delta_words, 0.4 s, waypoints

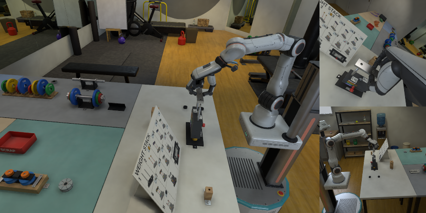R 226 535 905, -1 100 0, -99 -1 11, 14, tips 24 42 154, 25 89 156, 9 64 89, -14 61 79, -31 59 72. Base. Camera 807, 1 56 83, 100 -3 0

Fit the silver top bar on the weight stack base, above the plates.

R right 6 down 12 close 14t501513495i502487494m500500500r500500500l501500500 B500500500
